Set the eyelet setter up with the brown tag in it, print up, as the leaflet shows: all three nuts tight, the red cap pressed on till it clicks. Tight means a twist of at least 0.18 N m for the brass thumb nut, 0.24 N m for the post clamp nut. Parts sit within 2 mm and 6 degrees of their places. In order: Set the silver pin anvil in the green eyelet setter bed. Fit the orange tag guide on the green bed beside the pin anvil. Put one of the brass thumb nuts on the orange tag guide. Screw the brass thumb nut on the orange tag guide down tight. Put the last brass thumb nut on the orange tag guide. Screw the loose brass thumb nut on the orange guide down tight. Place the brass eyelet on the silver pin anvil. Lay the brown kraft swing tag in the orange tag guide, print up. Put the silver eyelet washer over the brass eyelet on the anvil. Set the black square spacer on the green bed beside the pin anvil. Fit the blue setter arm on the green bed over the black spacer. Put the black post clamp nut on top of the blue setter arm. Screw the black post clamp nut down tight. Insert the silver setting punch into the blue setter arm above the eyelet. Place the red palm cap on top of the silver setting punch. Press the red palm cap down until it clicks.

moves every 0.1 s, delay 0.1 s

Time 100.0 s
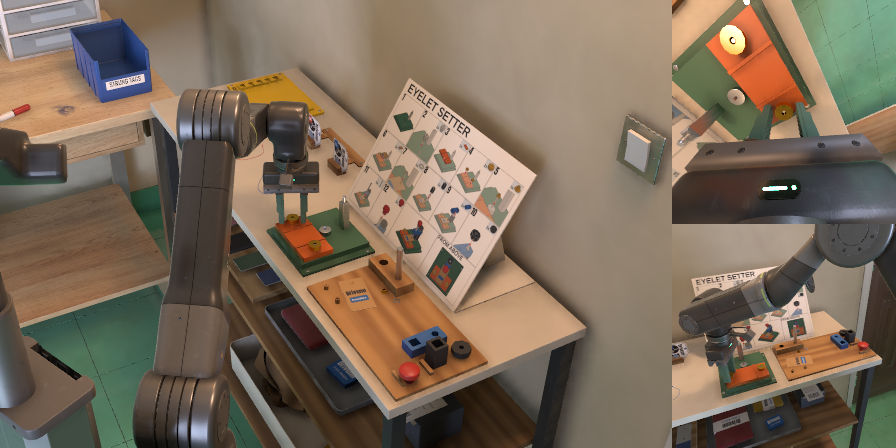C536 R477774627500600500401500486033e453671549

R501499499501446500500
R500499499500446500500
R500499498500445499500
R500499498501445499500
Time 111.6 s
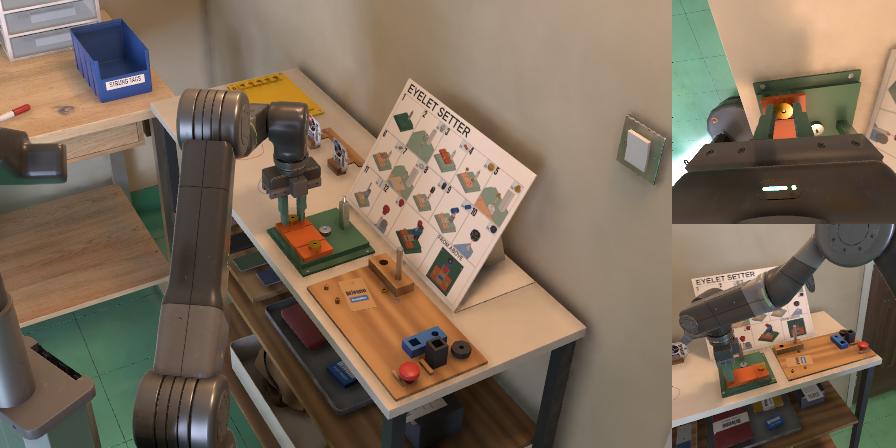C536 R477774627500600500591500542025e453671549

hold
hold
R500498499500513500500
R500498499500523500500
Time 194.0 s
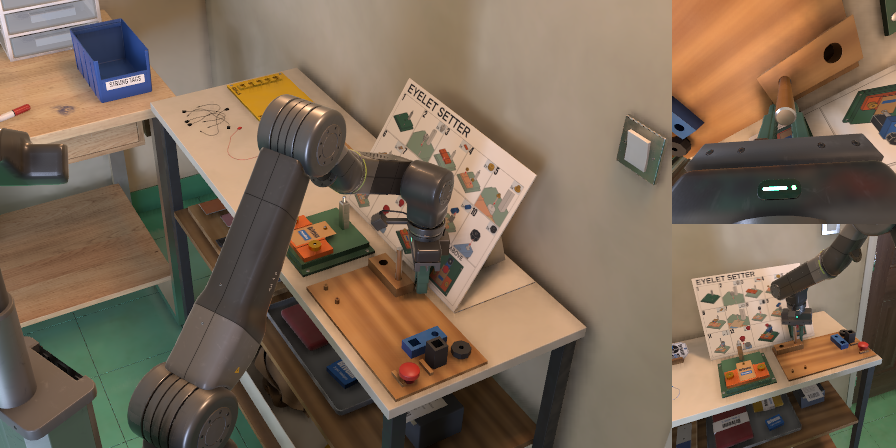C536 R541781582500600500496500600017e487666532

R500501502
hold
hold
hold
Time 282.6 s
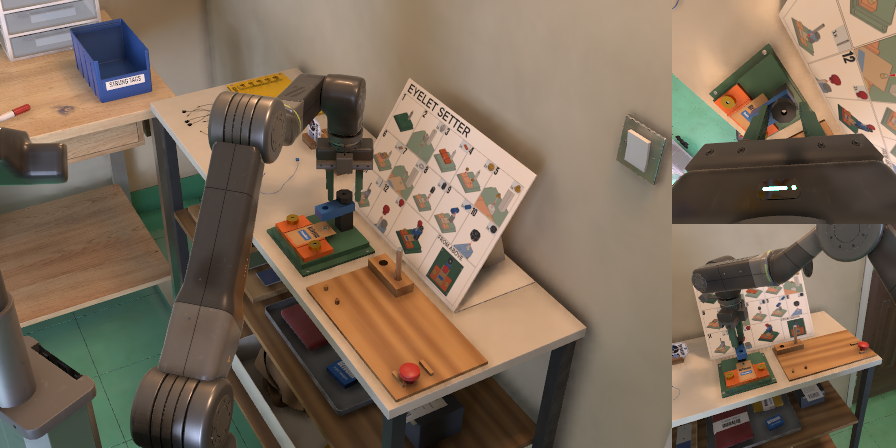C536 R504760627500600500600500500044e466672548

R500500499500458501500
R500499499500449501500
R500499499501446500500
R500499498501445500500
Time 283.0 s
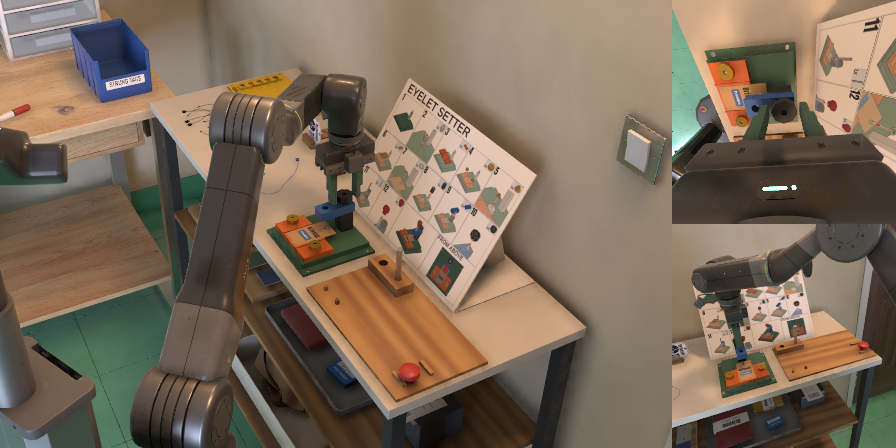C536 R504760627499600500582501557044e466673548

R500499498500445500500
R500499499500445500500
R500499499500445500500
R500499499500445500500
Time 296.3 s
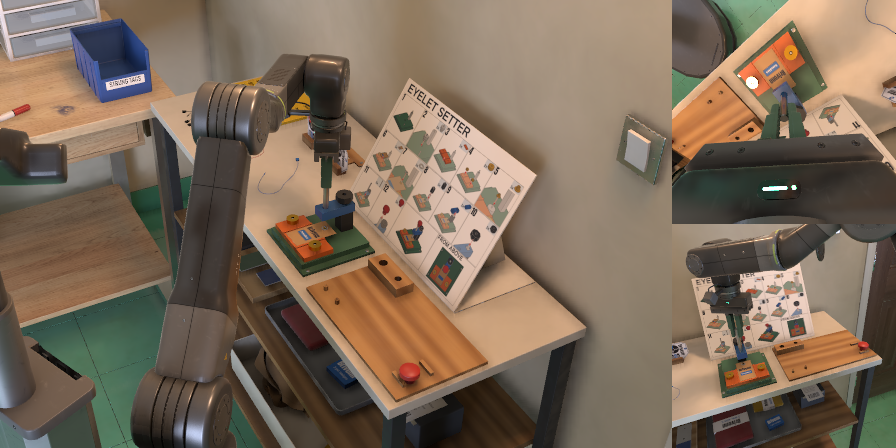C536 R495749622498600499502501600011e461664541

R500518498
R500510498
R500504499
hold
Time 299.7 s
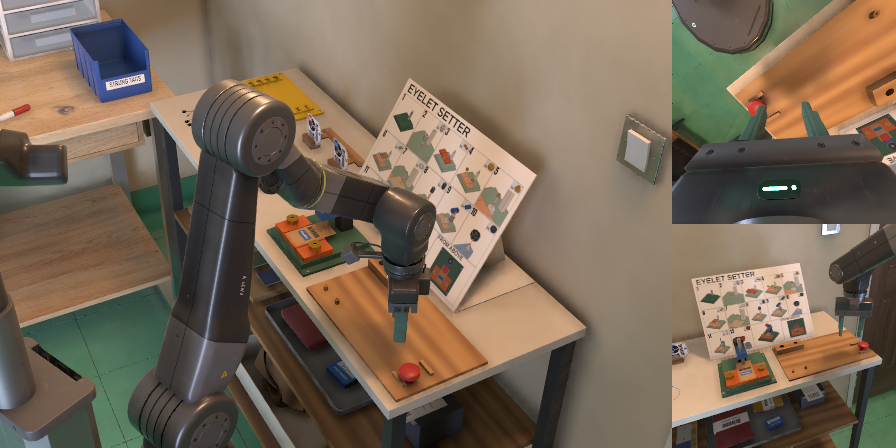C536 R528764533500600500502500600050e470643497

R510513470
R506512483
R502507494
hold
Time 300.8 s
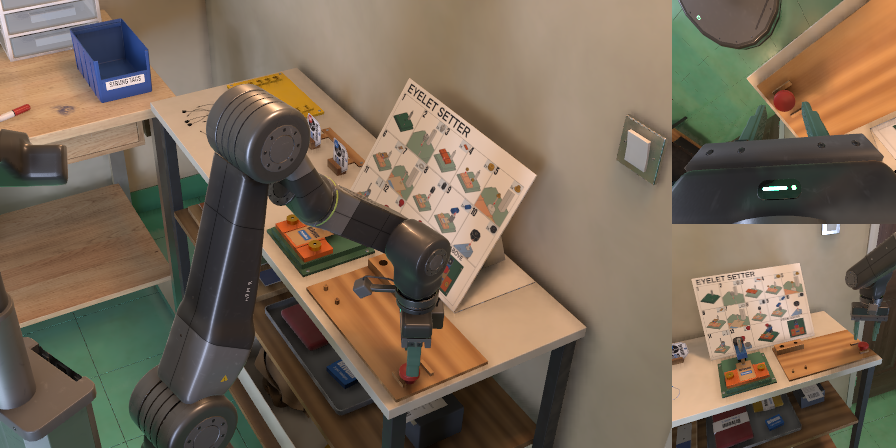C536 R532770522500600500502500600050e475643495

hold
hold
R499505500
R499511500
R499515500
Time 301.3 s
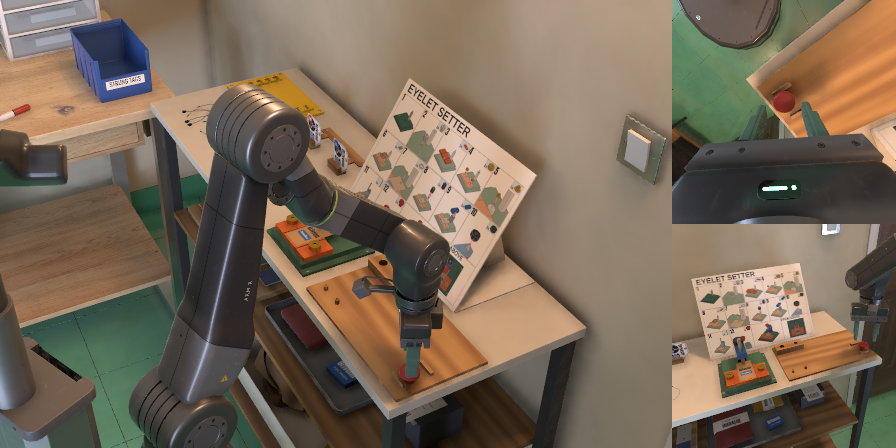C536 R531771522500600500502500600050e475644496

R499516500
R499513500
R500508500
hold
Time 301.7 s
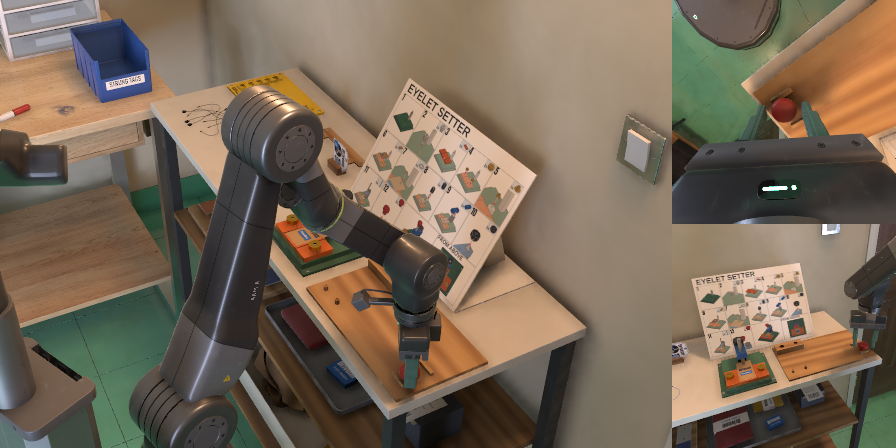C536 R531778522500600500502500600050e479646499

R499501500
R499500500500500500474
hold
hold
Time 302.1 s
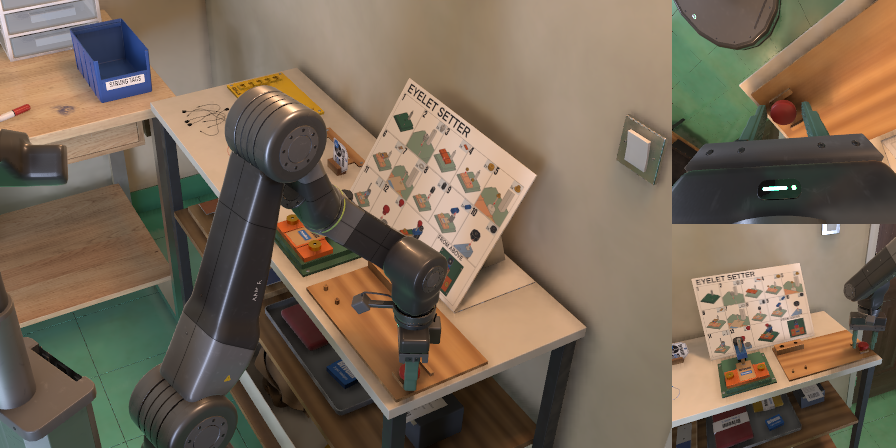C536 R531779522500600500502500600050e480646500

hold
hold
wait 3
R499492501
R497485505
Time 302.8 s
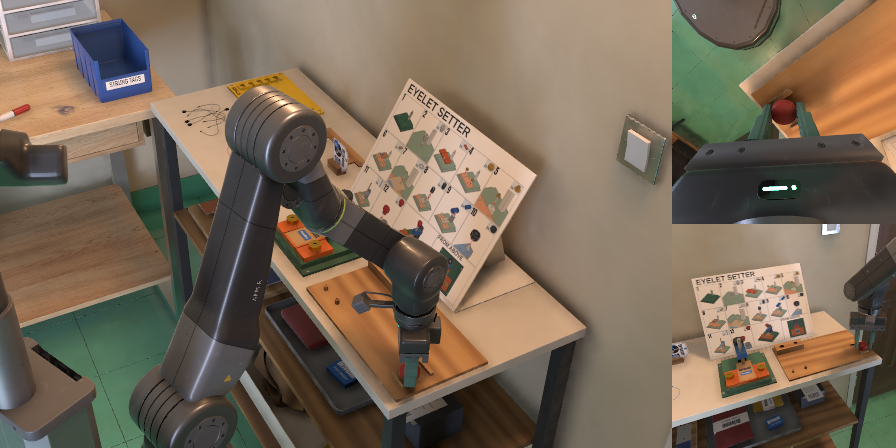C536 R531779522500600500502500600034e480646500

R493481516
R489481529
R485483539
R483484544
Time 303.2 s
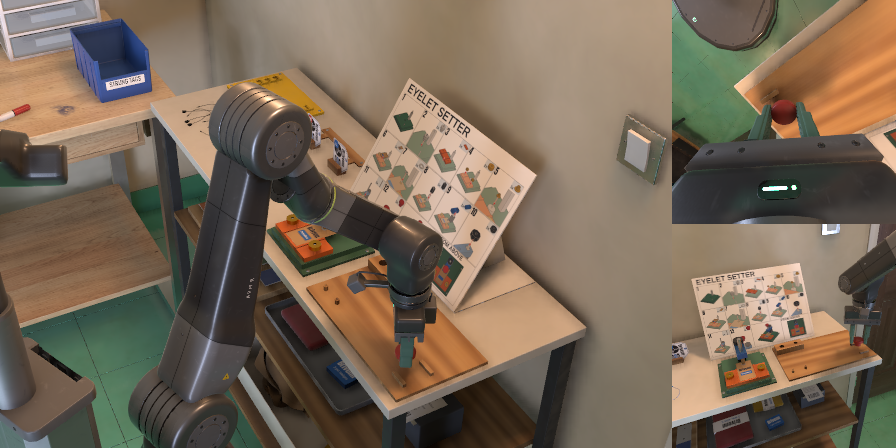C536 R529771529500600499502501600034e474644499

R482484545
R482485546
R483486546
R483486546
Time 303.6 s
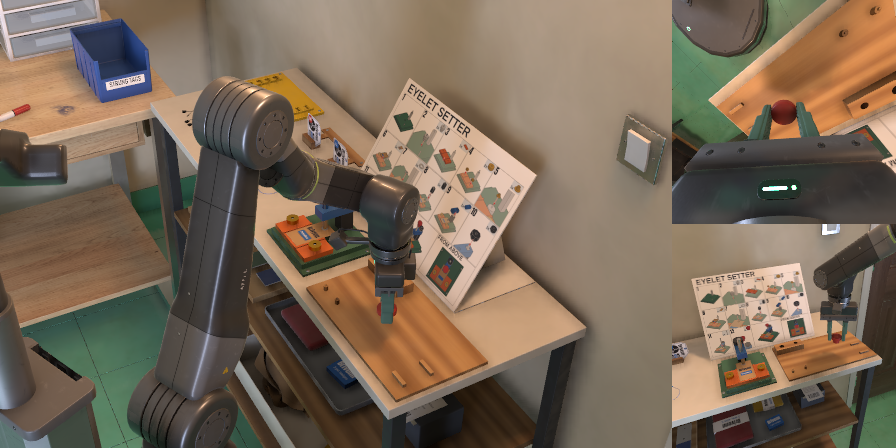C536 R521765549500600499502501600034e469645504

R482486545
R482485545
R483485546
R483486546
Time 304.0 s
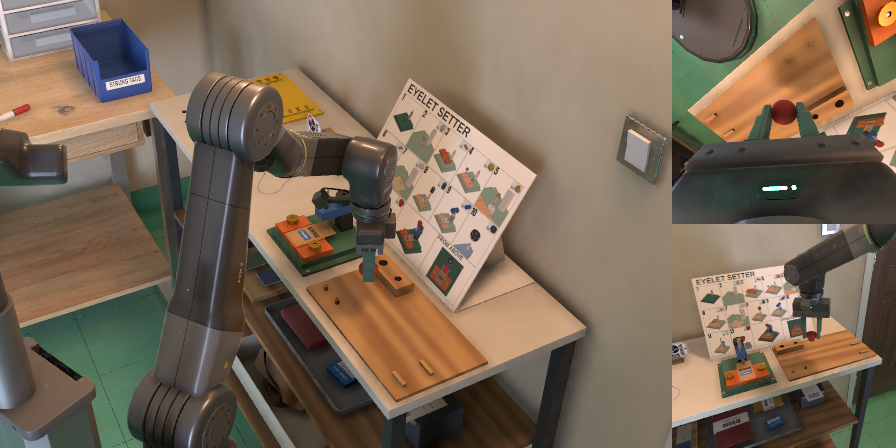C536 R513758570500600499502501600034e466647511

R483485546
R483485545
R482485545
R482485545
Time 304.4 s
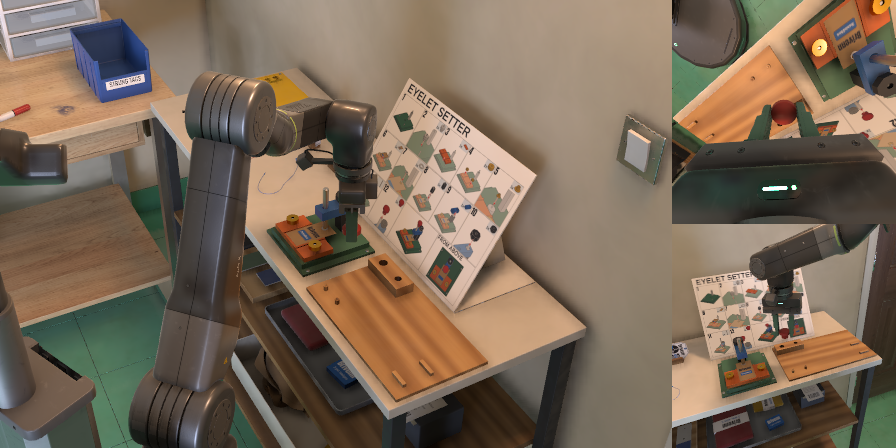C536 R506752591500600499502501600034e463651521

R483486545
R484487544
R485490541
R487493534
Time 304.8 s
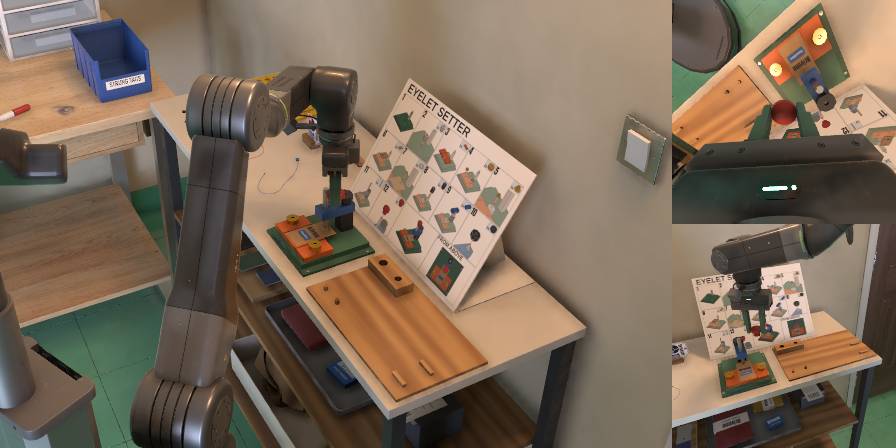C536 R498746611500600499502501600034e461657532

R491500522
R495506511
hold
hold
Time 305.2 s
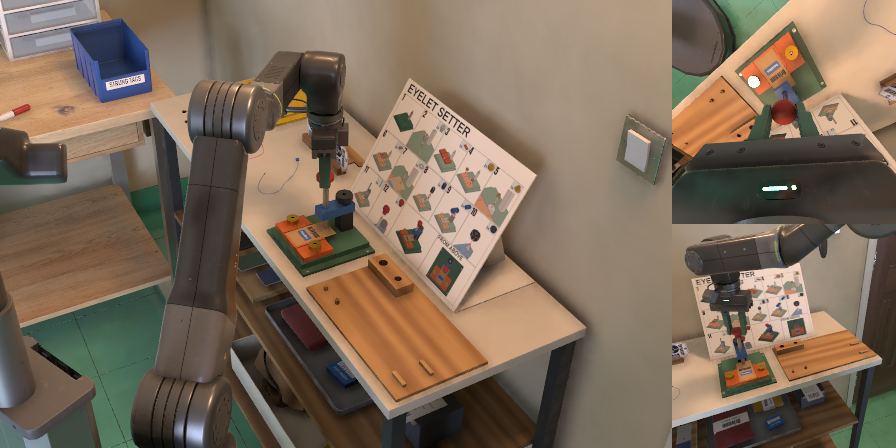C536 R494746622500600499502501600034e460663540

hold
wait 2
R501499498
hold
R501499498
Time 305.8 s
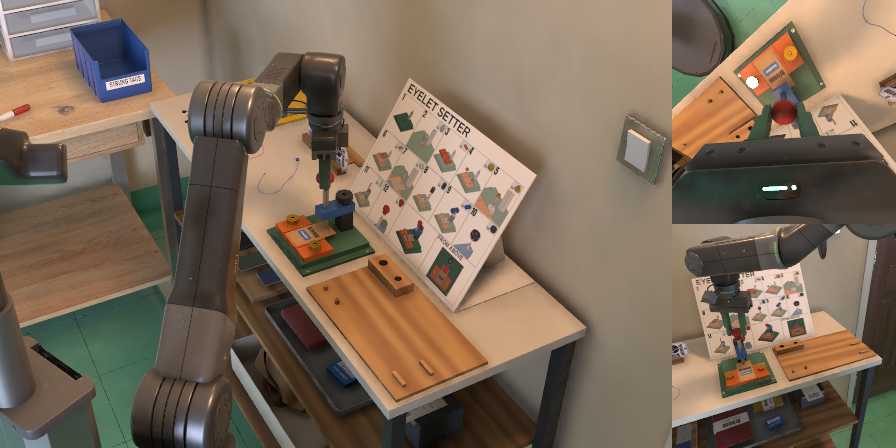C536 R494747622500600500502500600034e460663540

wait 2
R500500498
R500502498
R501503499
R501504499
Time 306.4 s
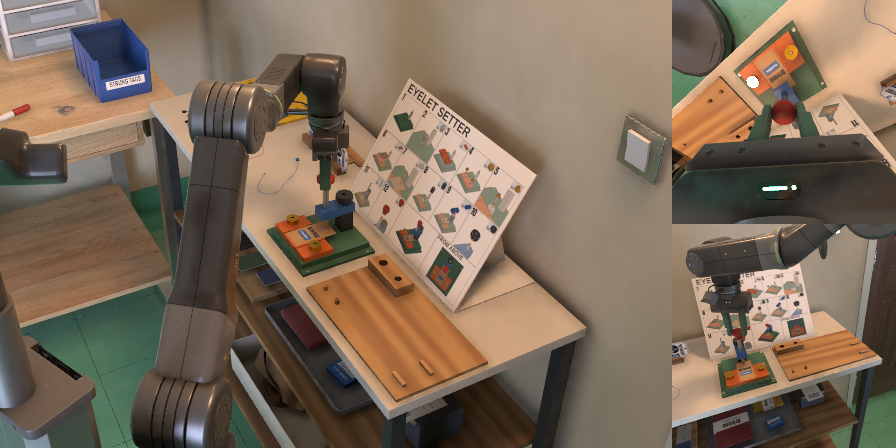C536 R494747622500600500502500600034e460663540

R500504499
R500505498
R500506499
R500504499
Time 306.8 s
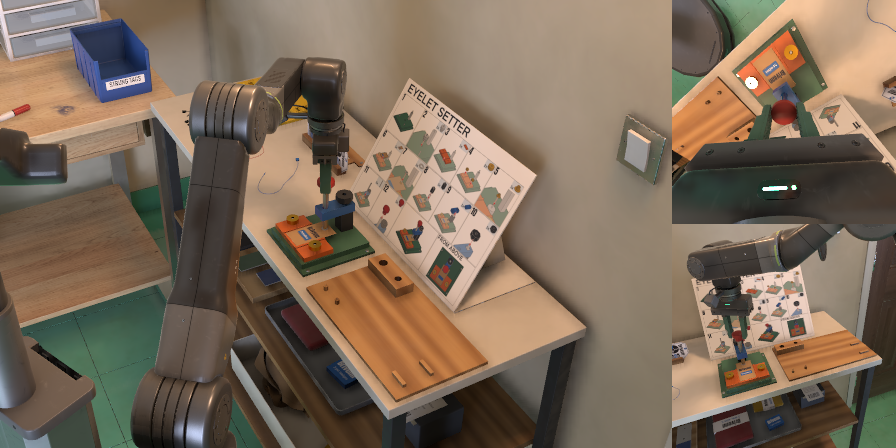C536 R495750622500600500502500600034e460664540

R500502498
R500500498
hold
hold
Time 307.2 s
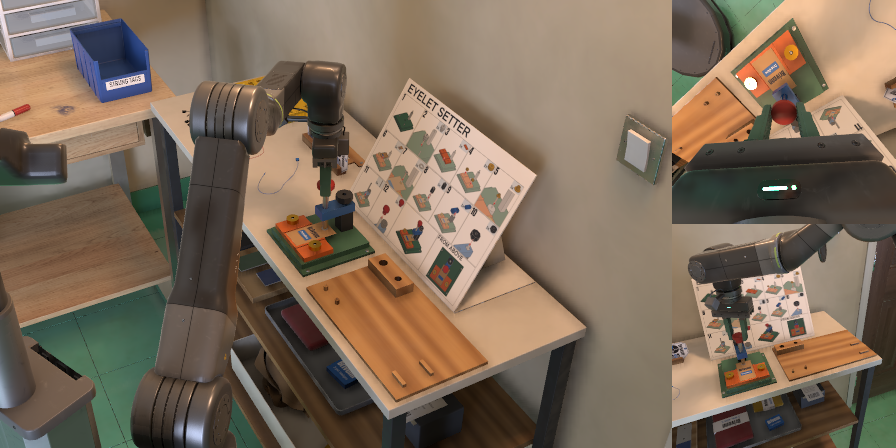C536 R495751622500600500502500600034e460664541

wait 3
R500500499500500500510
R500500499500500500509
hold
hold
R500498498
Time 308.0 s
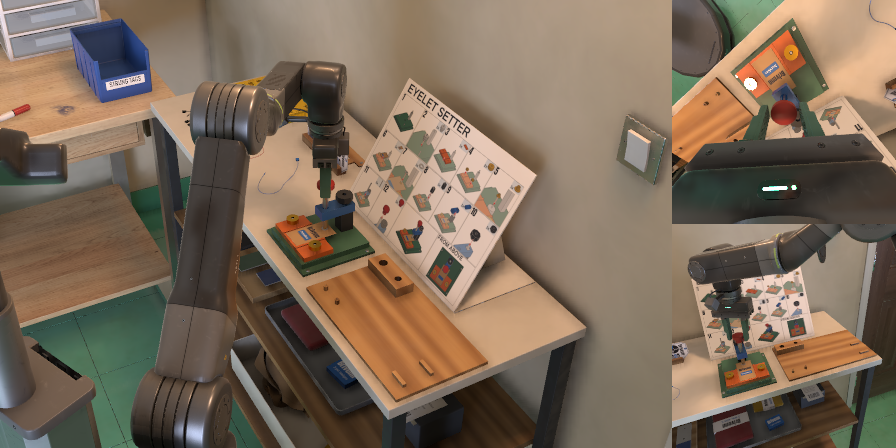C536 R495751622500600499502501600043e460664541

R500492498
R500487498
R500485499
R501486499
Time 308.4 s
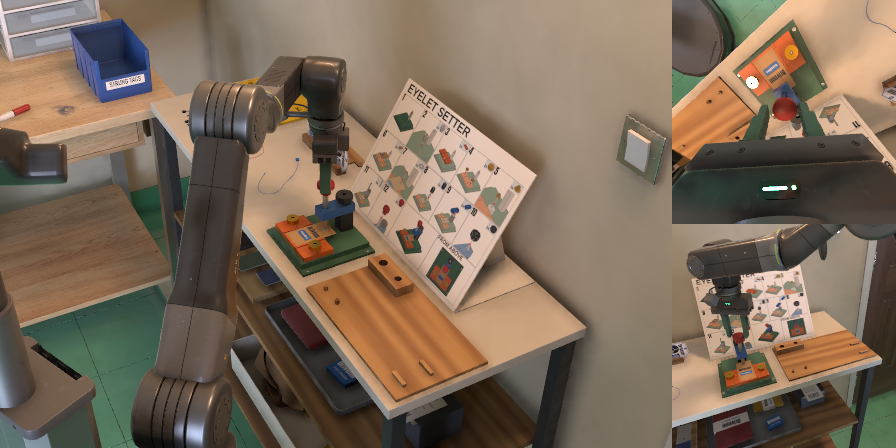C536 R494748622500600500502500600043e460663540

hold
R500497498
hold
R500499499500500500460
R500499499500500500460
R500499499501500500460
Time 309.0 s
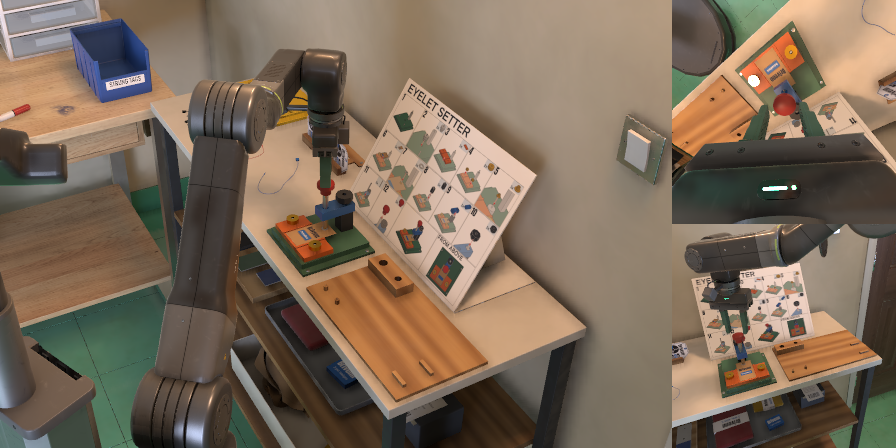C536 R495745622500600499502501600043e460663539

hold
R500499498500500500460
hold
hold
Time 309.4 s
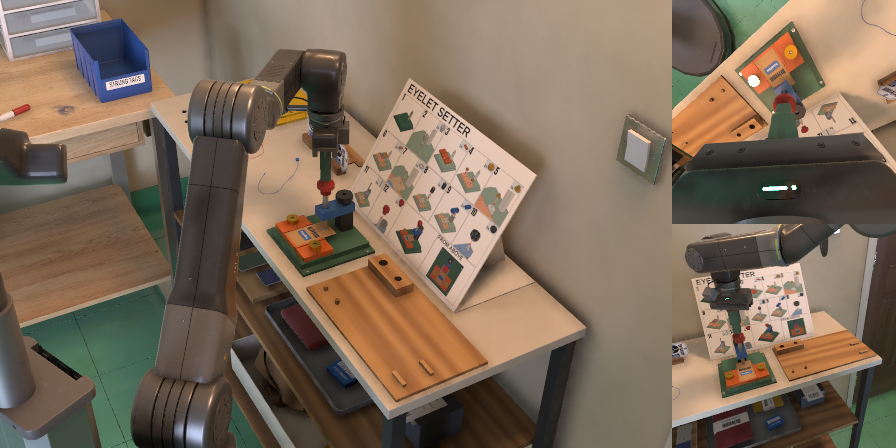C536 R495745622500600500502500600000e460663539

hold
R501500499
R501502499
R500503499
R500503499
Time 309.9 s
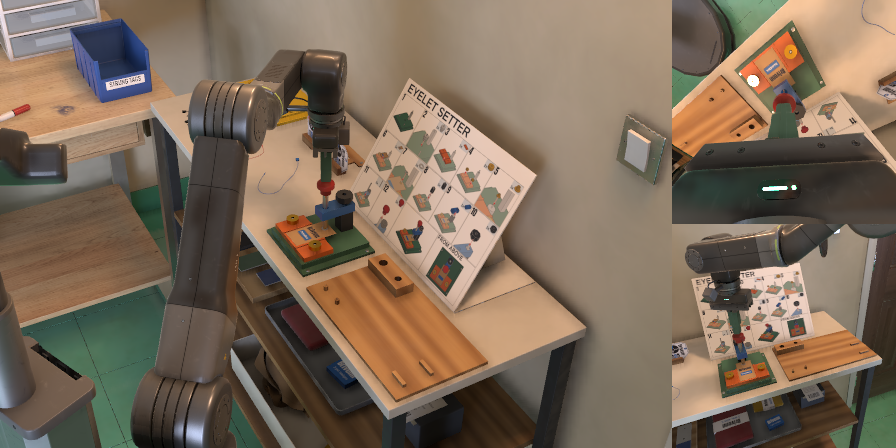C536 R495745622500600500502500600000e460663539

hold
R500500498
hold
hold
R500503499
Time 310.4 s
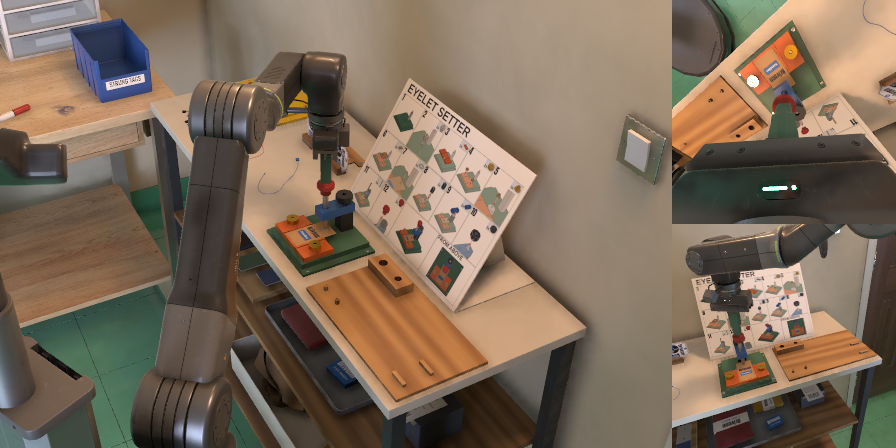C536 R495746622500600500502500600000e460663540

R500506499
R500509498
R500512498
R500514499
R500517499
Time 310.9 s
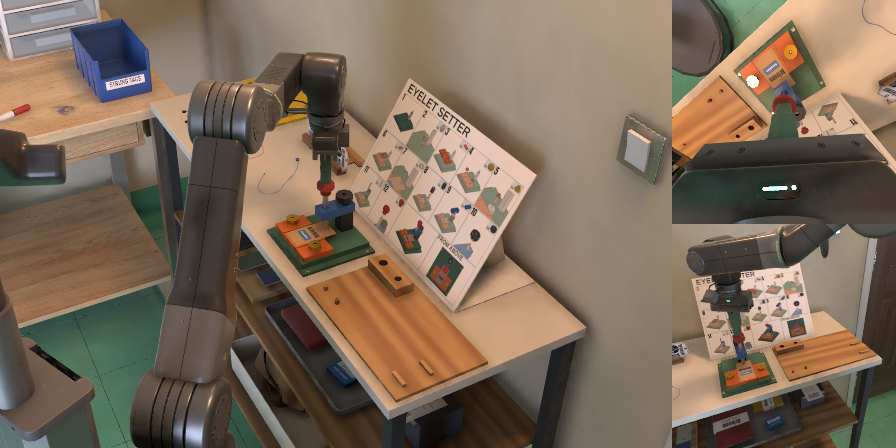C536 R495746622500600501502499600000e460663540

hold
hold
R501512499
R501508499
R501504499
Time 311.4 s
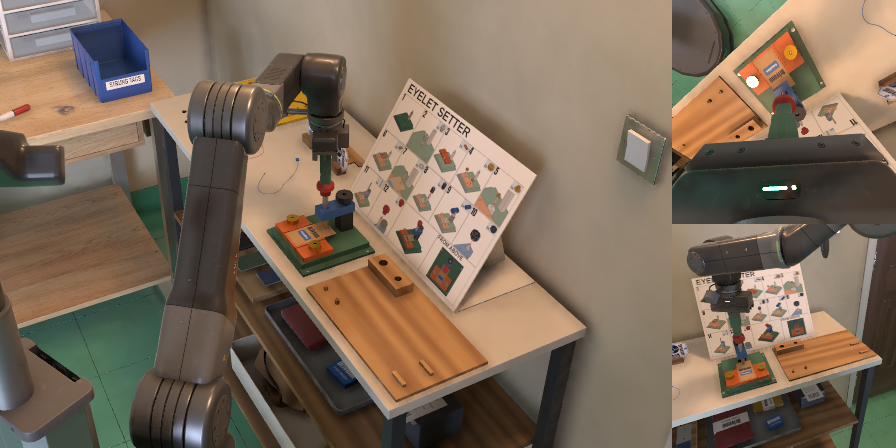C536 R495746622500600501502499600000e460663540

R500498499
R500489499
R500480498500500499540
R500476496500500499540
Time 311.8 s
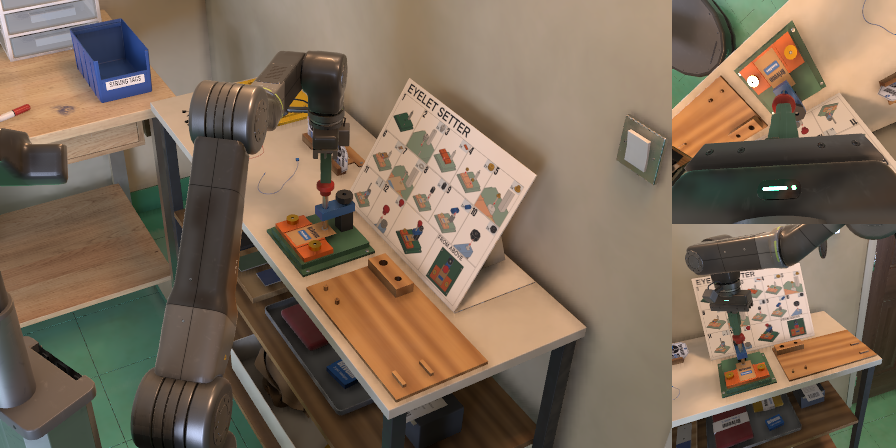C536 R495745622499600500502500600000e460663539

R499476493500500500540
R497479487501500500540
R495483480501500500540
R493487471500500500540
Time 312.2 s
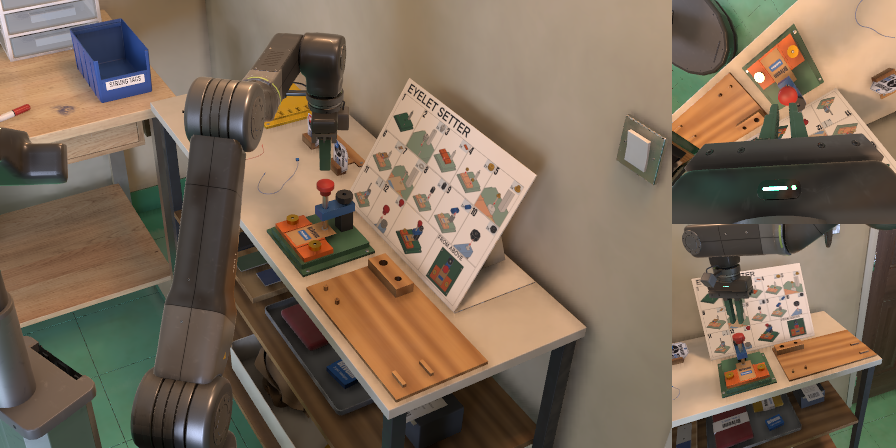C536 R494735619500600500502500600025e459659535

R492490463500500500537
R490492455
R488494451
R488495451
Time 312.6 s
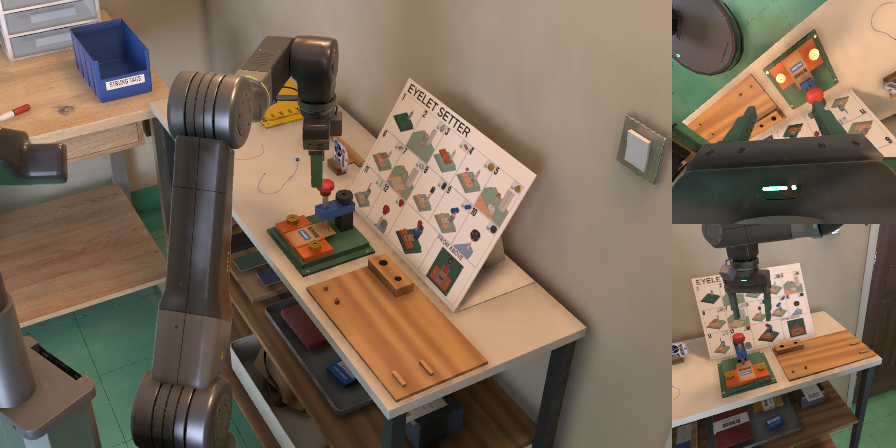C536 R490731604500600501502499600080e456649521

R489495455
R491496464
R494497476
R497499488
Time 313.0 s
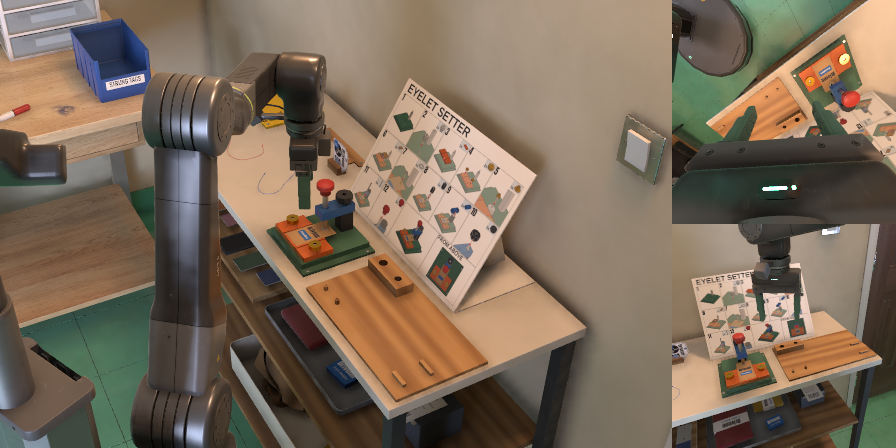C536 R486729585500600501502499600080e452642503

hold
hold
R500499499
hold
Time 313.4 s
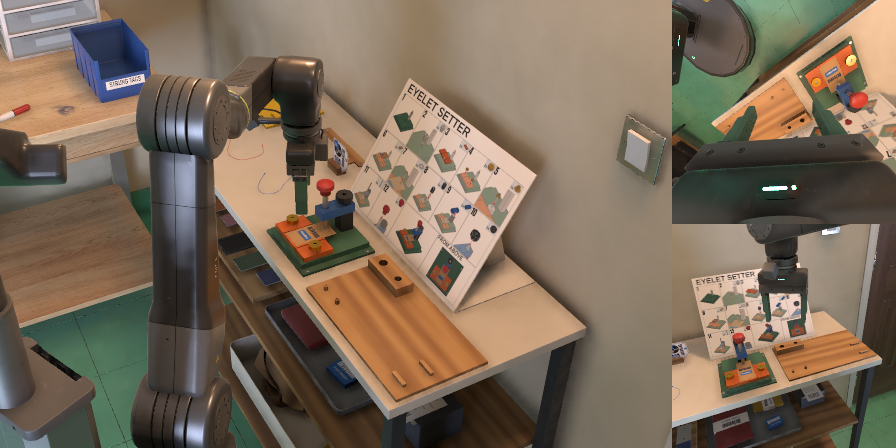C536 R485729583500600500502500600080e451641501

hold
hold
hold
hold
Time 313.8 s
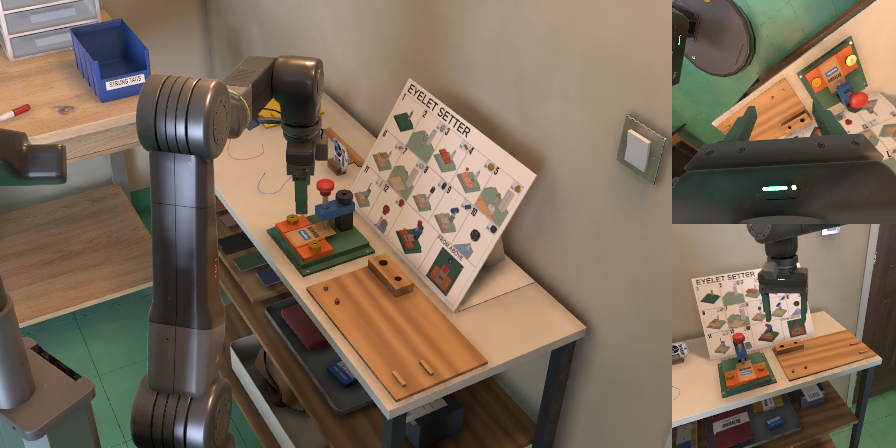C536 R485729582500600500502500600080e451641501

hold
hold
hold
hold
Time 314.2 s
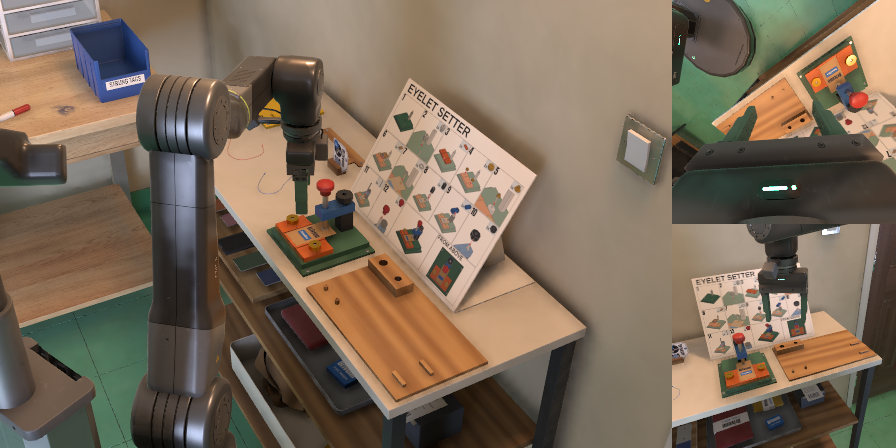C536 R485729582500600500502500600080e451641501

done
